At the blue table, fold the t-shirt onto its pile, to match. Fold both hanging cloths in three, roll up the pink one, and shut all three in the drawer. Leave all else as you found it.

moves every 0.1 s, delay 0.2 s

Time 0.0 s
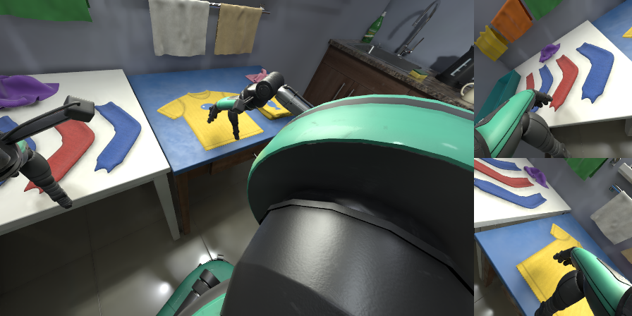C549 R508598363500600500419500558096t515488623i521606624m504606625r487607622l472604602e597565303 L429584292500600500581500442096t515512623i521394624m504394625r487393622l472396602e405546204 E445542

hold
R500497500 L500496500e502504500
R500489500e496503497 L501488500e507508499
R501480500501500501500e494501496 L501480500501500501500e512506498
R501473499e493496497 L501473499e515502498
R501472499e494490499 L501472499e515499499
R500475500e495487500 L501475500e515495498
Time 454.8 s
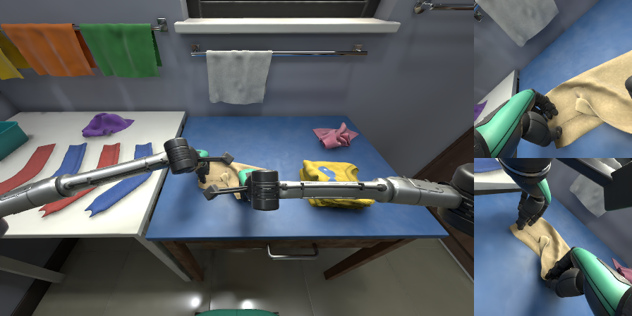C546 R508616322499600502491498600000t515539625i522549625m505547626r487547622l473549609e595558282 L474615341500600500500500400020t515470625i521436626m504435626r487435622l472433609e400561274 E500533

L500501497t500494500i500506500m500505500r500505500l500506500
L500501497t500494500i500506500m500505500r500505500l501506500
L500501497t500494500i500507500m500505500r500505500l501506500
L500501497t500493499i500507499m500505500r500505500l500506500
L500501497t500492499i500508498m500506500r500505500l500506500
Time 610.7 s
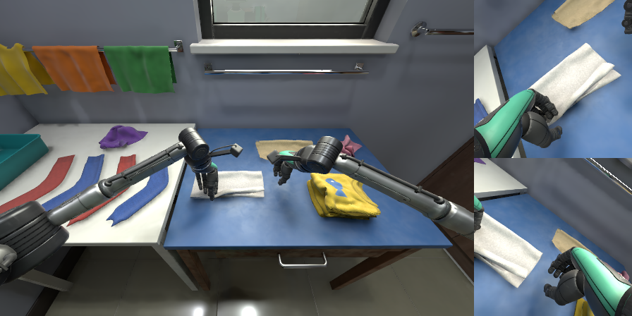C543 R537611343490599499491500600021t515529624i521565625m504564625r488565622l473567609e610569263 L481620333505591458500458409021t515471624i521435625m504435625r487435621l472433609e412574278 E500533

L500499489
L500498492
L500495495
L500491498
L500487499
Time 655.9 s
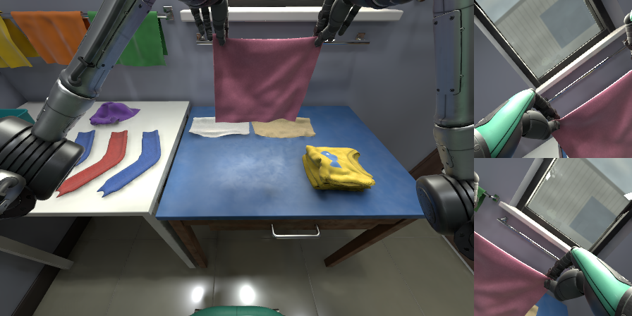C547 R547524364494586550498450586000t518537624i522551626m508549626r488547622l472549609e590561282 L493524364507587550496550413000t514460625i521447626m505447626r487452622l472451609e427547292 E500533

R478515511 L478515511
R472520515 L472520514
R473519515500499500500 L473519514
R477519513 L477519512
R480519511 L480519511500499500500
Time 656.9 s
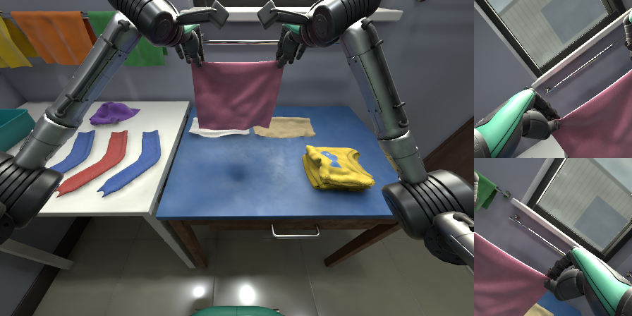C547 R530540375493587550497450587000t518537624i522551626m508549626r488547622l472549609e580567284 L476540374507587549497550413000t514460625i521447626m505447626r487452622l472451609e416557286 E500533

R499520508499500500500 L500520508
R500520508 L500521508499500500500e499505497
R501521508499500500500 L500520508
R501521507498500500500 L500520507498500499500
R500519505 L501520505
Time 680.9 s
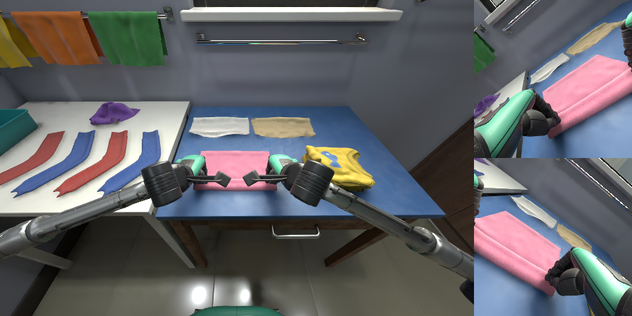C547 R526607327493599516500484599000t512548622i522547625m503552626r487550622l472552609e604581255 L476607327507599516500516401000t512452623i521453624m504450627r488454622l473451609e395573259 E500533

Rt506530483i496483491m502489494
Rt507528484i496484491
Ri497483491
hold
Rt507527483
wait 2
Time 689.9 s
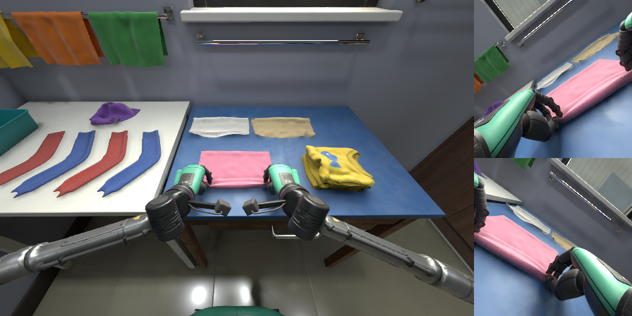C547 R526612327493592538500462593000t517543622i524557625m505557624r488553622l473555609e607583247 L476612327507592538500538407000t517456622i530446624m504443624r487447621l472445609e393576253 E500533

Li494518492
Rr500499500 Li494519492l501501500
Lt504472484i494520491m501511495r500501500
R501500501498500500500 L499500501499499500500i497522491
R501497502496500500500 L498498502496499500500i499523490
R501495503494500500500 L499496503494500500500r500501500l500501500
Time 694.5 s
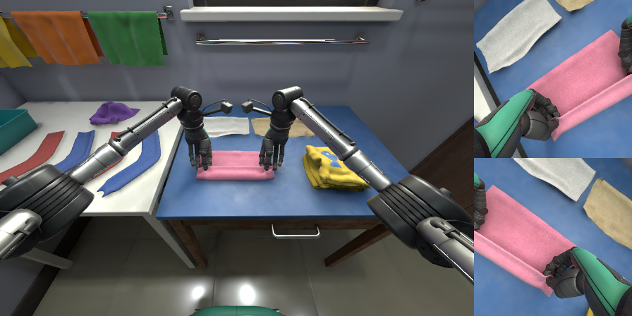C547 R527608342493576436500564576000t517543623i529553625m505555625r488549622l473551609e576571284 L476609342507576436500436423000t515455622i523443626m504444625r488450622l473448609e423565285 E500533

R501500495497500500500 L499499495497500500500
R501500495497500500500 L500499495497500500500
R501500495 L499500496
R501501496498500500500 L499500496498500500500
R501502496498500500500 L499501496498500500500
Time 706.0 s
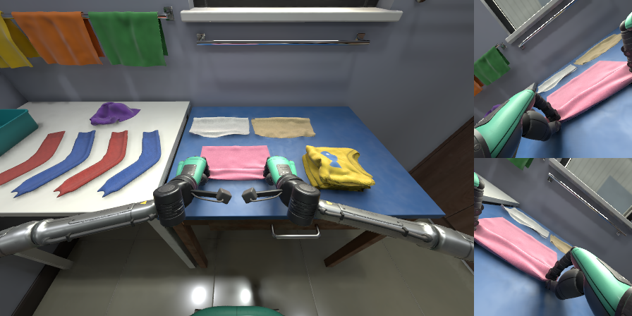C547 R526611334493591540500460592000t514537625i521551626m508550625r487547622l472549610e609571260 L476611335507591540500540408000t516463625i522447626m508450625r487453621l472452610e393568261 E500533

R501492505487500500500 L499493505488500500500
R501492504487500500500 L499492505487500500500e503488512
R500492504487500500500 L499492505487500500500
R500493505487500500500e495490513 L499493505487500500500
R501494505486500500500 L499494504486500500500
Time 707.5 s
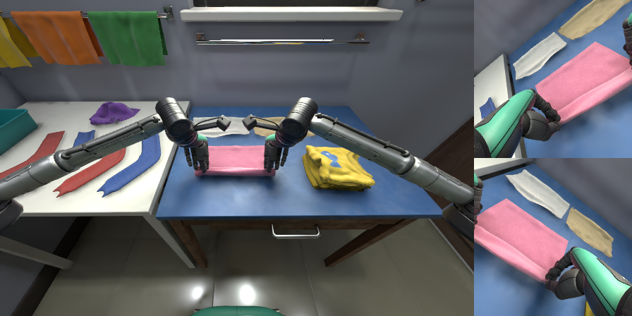C547 R527605339493596474500526597000t514537625i521550626m508549625r487547622l472549609e599562276 L476605339507596474500474403000t516463625i522449626m508451625r487453621l472452610e403559277 E500533

R501501505485500500500 L499500505485500500500
R500500505486500500500 L499501505486500500500
R500500503491500500500 L500500503491500500500t505459478m497510495
hold
Lt505458478
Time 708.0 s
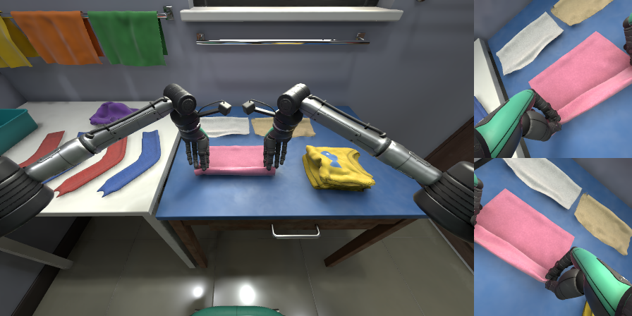C547 R527605340492585448500552585000t514537625i521550626m508549625r487547622l472549609e590561282 L476605341507585448500448415000t516464625i522450626m508452625r487453621l472452610e412558283 E500533

Lm498511494
L499500500i497523489
R500500499496500499500 L499501499496500500500e502496502
R500501496490500499500 L499501497490500500500
R500501494485499500500 L500500495486500500500
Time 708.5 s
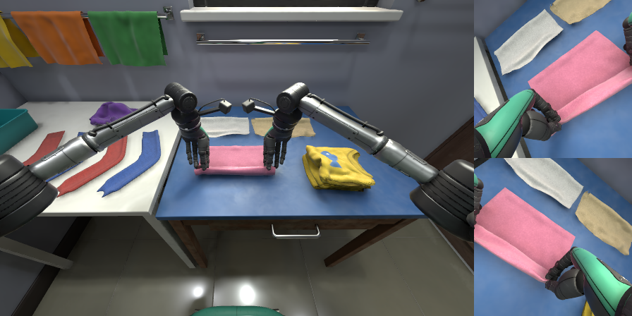C547 R527605341492584447500553585000t514537625i521550626m508549625r487547622l472549609e589560283 L475605341507584447500447415000t515464625i521450626m507452625r487453621l472452610e413558284 E500533

R501501493484499501500 L500500493484500500500
R500500493485500500500 L500500493485500500500
R500501493487500500500 L500500493486500500500
R500501493488500500500 L499501493488500500500
R501501493489500500500 L499501493489500501500
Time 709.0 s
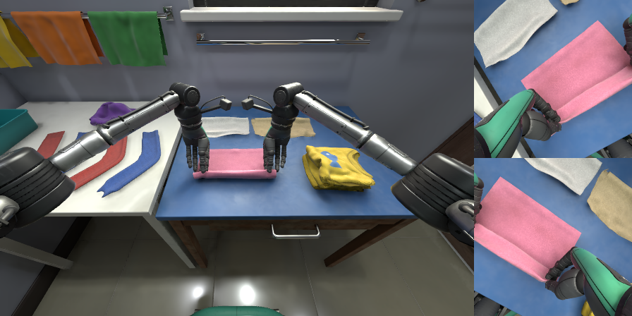C547 R527605337493571430500571571000t514536625i521550626m508549625r487547622l472549609e582560286 L476605337507571430500429429000t515464626i521450625m507453625r487453621l472452610e419557287 E500533

R500501492489500500500 L500501492490500501500
R500501492490499500500 L500501492490500500500
R500501494493499500500 L500501494492500500500
hold
R501500499499500500500
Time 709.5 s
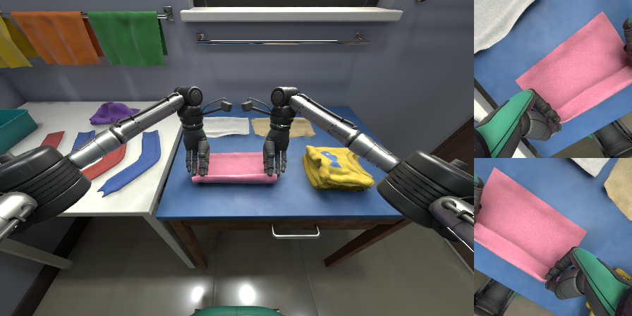C547 R527605333492555417500583555000t514536625i521550626m508549625r487547622l472549609e577560288 L476605333507556417500417444000t515465626i521451625m507455624r487453621l472452610e425557289 E500533

hold
hold
R500502500 L499502499
R500505500 L499505499
R500506500e501499501 L499506500
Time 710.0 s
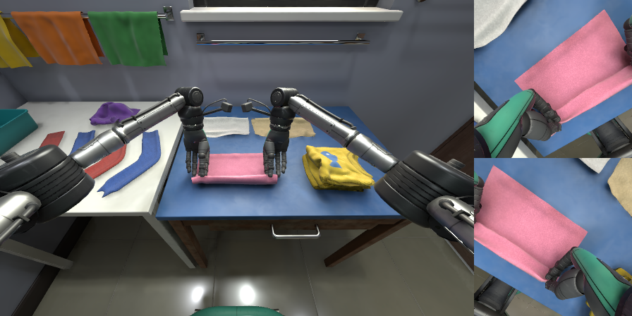C547 R527605332493553415499585553000t514536625i521550626m508549625r487547622l472549609e576560288 L476605333507553415501415447000t515465626i521451625m507455624r487453621l472452610e426558289 E500533

R500505500e501498501 L500505500
R501504500 L500504500
R501503500 L500503500
R501502501 L500502502
R500501504 L499501504
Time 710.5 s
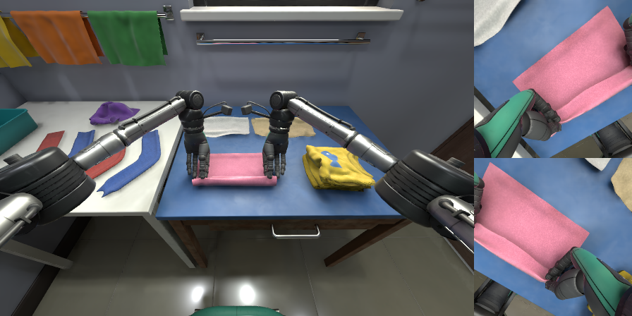C547 R527607332493553415499585553000t514536625i521550626m508549625r487547622l472549609e576560288 L476607332507553415501415447000t515465626i521451625m507455624r487453621l472452610e426558289 E500533

R500501507 L499501507
R500501508 L500501508
R500501509502500499500 L500500509502501500500
R501500510503500499500 L500499510503500500500
R500499510505500500500 L499499510505500500500
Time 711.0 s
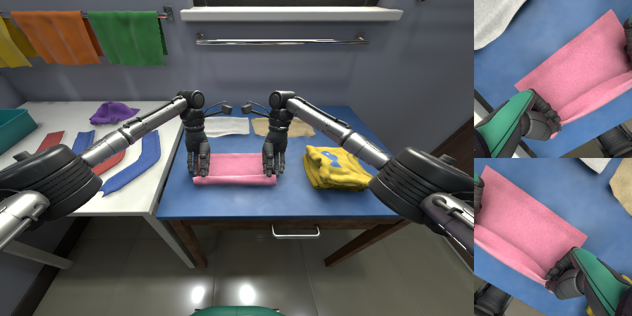C547 R527608335493553415499585553000t514536625i521550626m508549625r487547622l472549609e573559289 L476608335507553415501415447000t515465626i521451625m507455624r487453621l472452610e429558290 E500533

R500499509506500500500 L500499510506500500500
R500499508506500500500 L499499508506500500500
R500499507505500500500 L500499507505500500500
R500499506505500500500 L500500506505500500500
R501500506505500500500 L500500506505500500500
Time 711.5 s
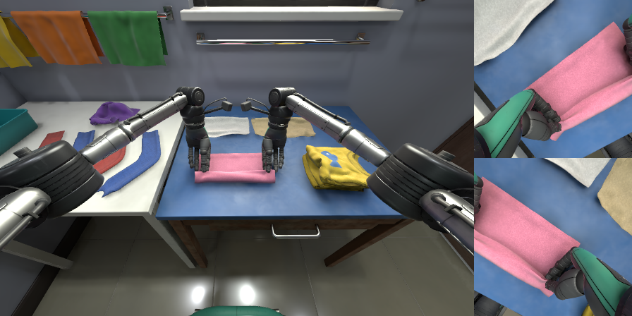C547 R527608340493560420500580560000t514536625i521550626m508549625r487547622l472549609e572558290 L475608340507560420501420440000t515465626i521451625m507455624r487453621l472452610e430557291 E500533

R501500505505500500500 L500500505505500500500
R500500504505500500500 L499500504505500500500
hold
hold
hold
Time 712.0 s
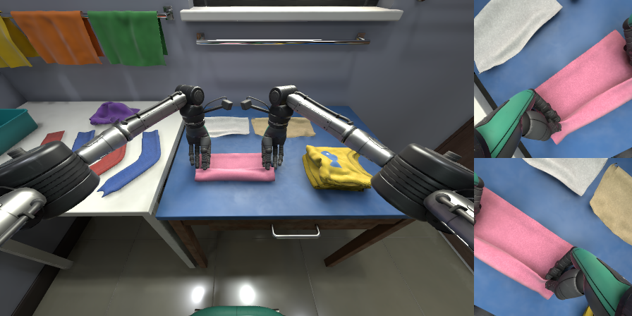C547 R527609343493567426500574567000t514536625i521550626m508549625r487547622l472549609e574558290 L475609343507566426501425433000t515465626i521450625m507455624r487453621l472452610e428556290 E500533

R500498500508500500500t506539479i497478489 L501498500508500500500t505458479m498507496l500499500
R499497500516500500500t504528487i498488494m497496496r500505500l499505500 L502497500516500500500t503469486i499512494m498501498r500495501l499495500e473500491
R499497500520500500500t502506496i500506500m497507499r500511500l498513501 L501497499520500500500t501493496i500495499m498489501r500489501l499485501
R500498500520500500500t501490500i500516500m498516501r499520500l499519501 L500499499520501499500t500510499i499483500m498482501r500480501l499477501
R500500501519500500500t502486500i502517500m498514500r501514500l501518500 L500501501520500499500t499514499i499483499m498485500r500484500l501484500
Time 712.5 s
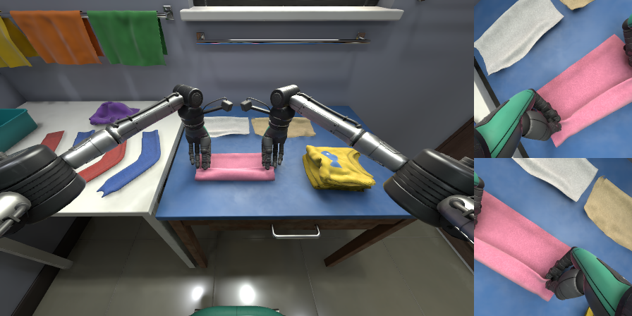C547 R526609344493576436500564577000t513537624i520552626m506551625r487550622l472551609e579559288 L476609344507576436501436423000t515463625i522449626m506452624r487450622l472448610e423557288 E500533

R500500501519500501500t501485501i501514499m498513500r501509500l502510499 L500501501519500500500t500515501i499486500m499486501r500489499
R500501501520500501500t500494500i500505499m499506500r501505500 L501501501519500500500t500506501i500495500l501498499
R500500500520500500500i500501500r500503500 L500501500519500500500t500501500m500496500
R500500500520500500500e519501487 L500500500520500499500t500499500i500501500
R500499500520500500500i500499500 L500500500520500499500
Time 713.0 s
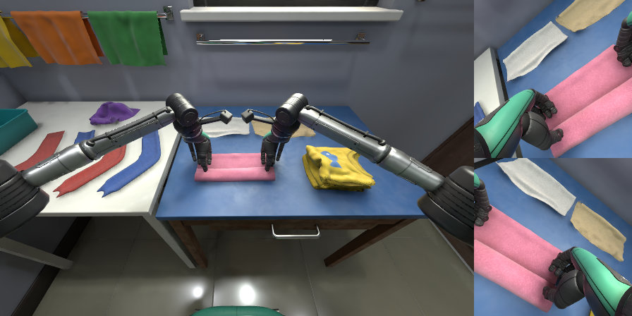C547 R527610346493594466500534594030t515524624i521570625m504569625r488569622l473571610e592562281 L476610346507594466500465406031t515476625i521430625m504431625r487431621l472429610e410559282 E500533

R500499500519500500500 L500499499520500500500
R500498499518500501500 L501499499518500500500
R500499499512500501500 L501499499512500500500
L500500500
R500500501
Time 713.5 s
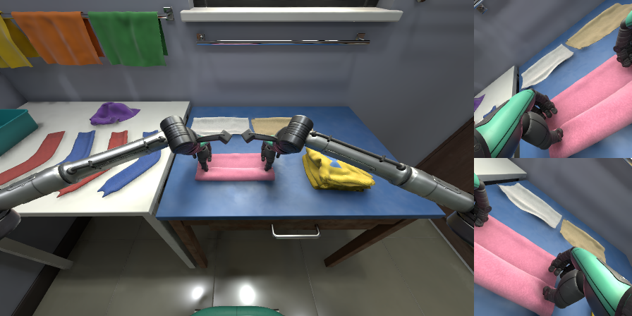C547 R526609347493600498500502600030t515524624i521569625m504569625r488569622l473571609e600563275 L476609347507600498500498400030t515476624i521431625m504431625r487431621l472429610e402561275 E500533

hold
hold
Lt500499500
Rt500497500i500504500m500504500r500504500l500504500 L500499499t500502500i500497500m500497501r500497500l500497500
R500497500t500491500i500510500m500509500r500510500l500510500 L500497500t500509500i500492500m500491501r500491500l500491500
R500494501t500486500i500514500m500514500r500512500l500515500 L500494501t500517499i500487500m500487500r500487500l501488500e499494502
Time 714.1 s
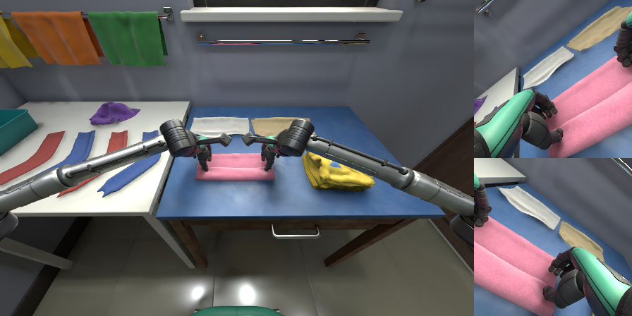C547 R526609347493600500500500600030t515524624i521569625m504569625r488569622l473571609e601564273 L476609347507600500500500400030t515476625i521431625m504431625r487431621l472429610e401561274 E500533

R500491500t500486500i500513500m500513500r500513500l500513500 L500492501t500519499i500486500m500486500r500486500l500486499
R500491499 L500491500t500510500
R500491497501500500500 L500491496501500500500
R500492494 L500491493
R500492490502500500500 L500493490502500500500t500499500
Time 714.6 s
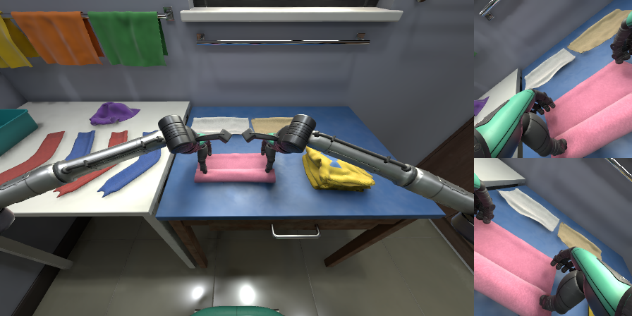C547 R526606347493600500500500600063t515508624i521586625m504586625r488586622l472589609e601563274 L476606347507600500500500400065t515494624i521414625m504414626r487414621l472411609e401559275 E500533

R500494488503500500500 L500494489503500500500t500499500
R500496489503500500500 L500497488503500500500
R500499490502500500500 L500498489502500500500
R500500491502500500500 L500500491502500500500
R500501491 L500501492
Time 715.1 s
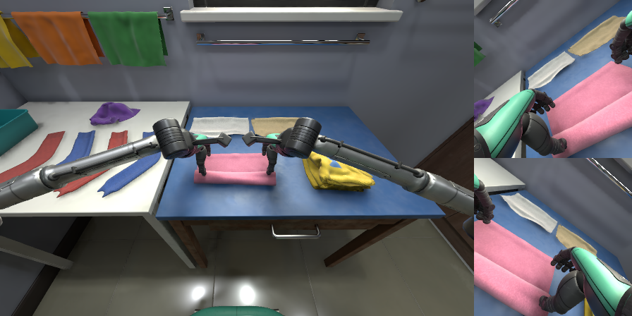C547 R526603342493600504500496600064t515507624i521586625m504586625r488587622l472589609e604562272 L476603342507600505500505400064t515493624i521414625m504413626r487413621l472411609e398559273 E500533

R500501491502500500500 L500501492502500500500
R500501492 L500501492
R500501493502500500500 L500501492502500500500
R500502493e503498498 L500502493
hold
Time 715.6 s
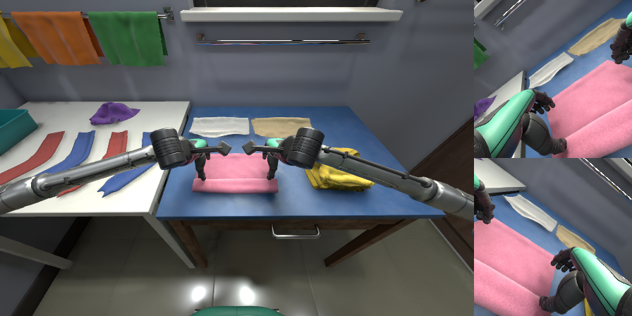C547 R526604338492599507500492600064t515507624i521586625m504586625r488587622l472589609e606563269 L476604338507599508501508400064t515493624i521414625m504413626r487413621l472411609e396560271 E500533

R500500498 L500501498
hold
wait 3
R500497500 L500497500
R500494501 L500494500
R500492501 L500492501
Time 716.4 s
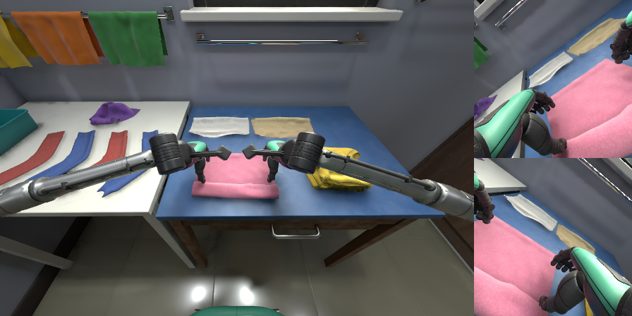C547 R526604337493599508500492600064t515507624i521586625m504586625r488587622l472589609e607563269 L476604337507599508500508400064t515493624i521414625m504413626r487413621l472411609e396560270 E500533

R500493500 L500492501
R500495500
R500498500
hold
hold
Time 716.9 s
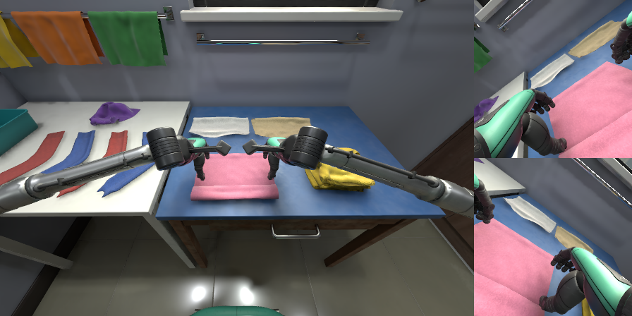C547 R526602337493599508500492600064t515507624i521586625m504586625r488587622l472589609e607562269 L476602337507599509501508400064t515493624i521414625m504413626r487413621l472411609e396559270 E500533

hold
B496500500
B484500501
B471500502
B466500502
B474500501
hold
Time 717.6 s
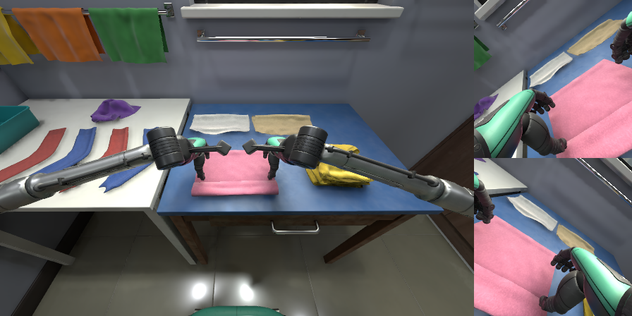C547 R526602336493599507500492600064t515507624i521586625m504586625r488587622l472589609e607561267 L476602337507599508500508400064t515493624i521414625m504413626r487413621l472411609e396559268 E500533

L500504505
hold
hold
hold
hold
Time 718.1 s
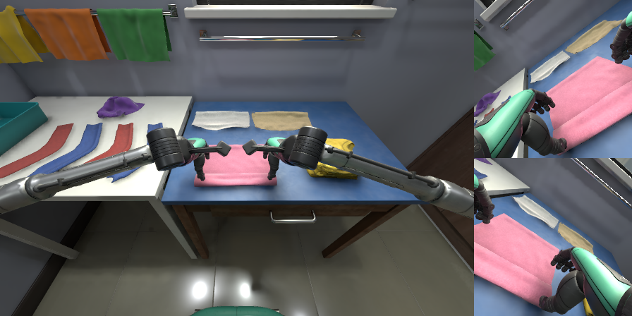C547 R526602336493599508500492600064t515507624i521586625m504586625r488587622l472589609e607561268 L476602337507599508500508400064t515493624i521414625m504413626r487413621l472411609e396559269 E500533

hold
hold
hold
hold
R500500496501500500500t500504500i500497500m500498500r500499500 L500500496501500500500t500498500i500502500m500502500r500502500l500503500
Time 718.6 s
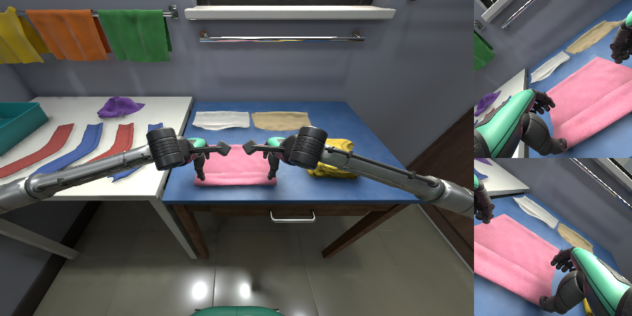C547 R526602337493599508500492600064t515507624i521586625m504586625r488587622l472589609e607562269 L476602337507599508500508400064t515493624i521414625m504413626r487413621l472411609e396559270 E500533

R501501494502500500500t500507500i500494500m500495500r500495500l500497500 L501501493502500500500t500495500i500505500m500505500r500505500l500506500
R501503492 L501503492502501500500t500495500i500505500m500505500r500505500l500506500
R501503492502501499500t500505500i500495500m500495500r500495500l500497500 L500503492t500495500i500505500m500505500r500505500l500505500
R501504492502501499500t500504500i500498500m500499500r500496500l500495500 L500505492501500500500t500496500i500504500m500504500r500504500
R501505493502500500500t501514499i499493500m500496500 L500505493502500500500t500496500m500502499
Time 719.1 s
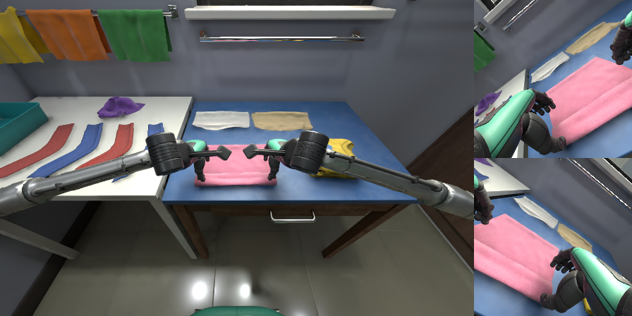C547 R527602335492599510500490599054t515513624i521581625m504582625r488583622l473586610e608562268 L476602335507599511500511401056t515489624i521418625m504418626r487417621l472417609e395560269 E500533

R501507494t500501500i500499500m500499500l500498499 L500507494t501485498i500508499m500505499
R500509493502500500500t500497500m500498500l500500499 L500509493502500500500t500498500i500502500m500501500
R500511494 L500511494t500503500i500498500
R500511494 L500510495
R500509496 L500509496i500498500
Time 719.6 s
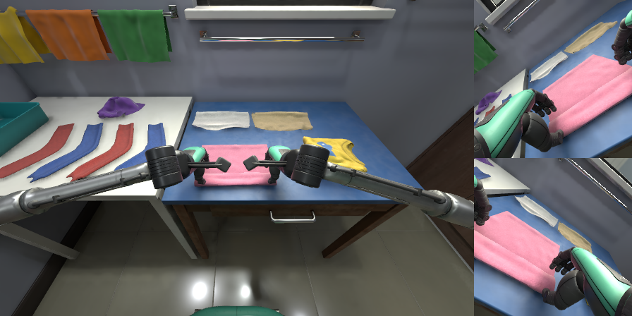C547 R527605332493599513500487599042t516520624i521576625m504579625r488579622l473581609e609564266 L476605332507599513500513401039t515479624i521425625m504423625r487421621l472419609e394561267 E500533

R500507496 L500507496
R500506497 L500506496
R500505497 L500505497
R500504498 L500505497
R500503498 L500503498
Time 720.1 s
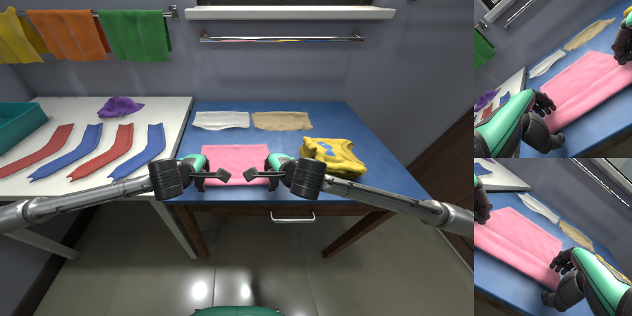C547 R527610330493599514500486599047t515516624i521578625m504578625r488579622l473581609e609565264 L476610330507599514500514401048t515485624i521422625m504422625r487421621l472419609e393563265 E500533

L500502499
hold
hold
hold
R500497499502499500500t500504500i500495500m500495500r500495500l500493500 L500496497502500500500t500495500i500505500m500505500r500505500l500506500
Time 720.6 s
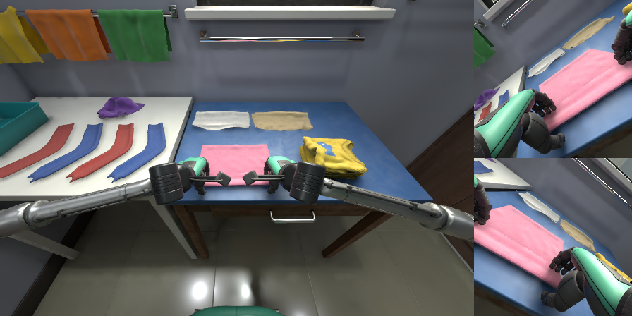C547 R527611329493599514500486599047t515516624i521578625m504578625r488579622l473581609e609566263 L476611329507599514500514401048t515485624i521422625m504422625r487421621l472419609e393564265 E500533

R500494497504498500500 L500494495505499500500i500510500r500510500
R500496493506499500500t500504500m500495500r500495500l500494500 L500495491506499500500i500505500m500505500r500505500l500506500
R500499490507500500500t500504500i500496500m500495500r500494500l500495500 L500499489507499500500t500496500i500505500m500505500r500505500l500505500
R500501489508500500500i500496500m500495500 L500501488508500500500m500505500
R500501489509500500500t500503500i500496500 L500501489508500500500t500497500
R500501490509500500500t500503500 L500501490508500500500t500499500i500499500m500501500r500501500
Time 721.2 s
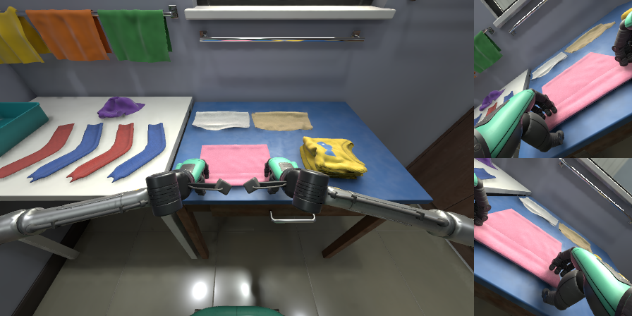C547 R527610327493598521499479598037t515520624i521572625m504572625r488572622l473573609e611566261 L476610326507597521501521402036t515480624i521429625m504428625r487429621l472427609e392564263 E500533

R500502490508500500500m500499500r500496500l500497500 L500501490508500500500t500494499i500503499m500502499r500506500l500506500e497502495
R500501493506500500500t500511498i500495499m500496499r500494500l500495500e503500496 L500501492507500500500t500499500i500501500m500501500r501500500l501500500e498501496
R500501494504500500500t499500500i499500500m500499500r500499500l500500501 L500501495t500497500i500502500m500501500r500502500l501502500
Rt500507499i500496500m500497500r500497500l500496500 Lt501491498i500504499m500503499r500503500l500503500
Rt500496501i500502500m500502500r500504500l500503500 Lt500500501i500499500m500499500r500498500l500498500
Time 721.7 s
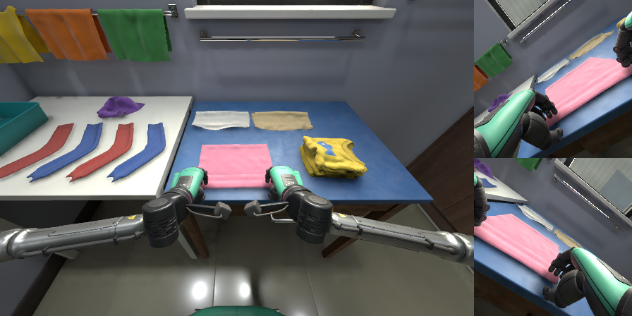C547 R527611322493594534499466594026t516526624i521567625m504567625r488566622l473568609e613568257 L476610322506594535501535406027t515474624i521433625m504432625r487434621l472432609e390566259 E500533

Rt500497501i500502500m500502500
L500499500501500500500t499505501i500497501
hold
L500500499500500500500
hold
